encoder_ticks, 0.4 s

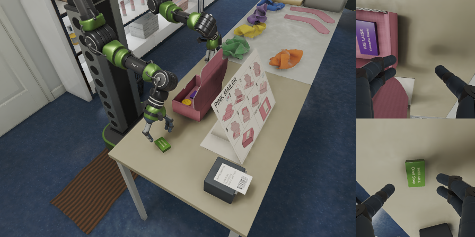R joints 6 7 79 -40 -91 -74, 500 -338 838, 10 -3 -99, 32 95 0, 69, tips 0 -44 146, 12 42 147, -12 42 147. L joints -20 6 90 -40 -103 -74, 504 150 897, 11 0 -99, -2 100 0, 64, tips 0 41 146, 12 -39 147, -12 -40 147. Torso joints 749. Base. Camera 935 -807 1597, -40 56 -73, 84 54 -5
2113,2126,2949,1590,1018,1208,69,0,-44,146,12,42,147,-12,42,147,1826,2120,3069,1589,877,1204,64,0,41,146,12,-39,147,-12,-40,147,749,0,0,2048

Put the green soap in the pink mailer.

2119,2162,2823,1590,1091,1268,69,0,-44,145,12,42,147,-12,43,147,1826,2120,3068,1590,877,1204,64,0,41,146,12,-40,147,-12,-40,147,749,0,0,2048
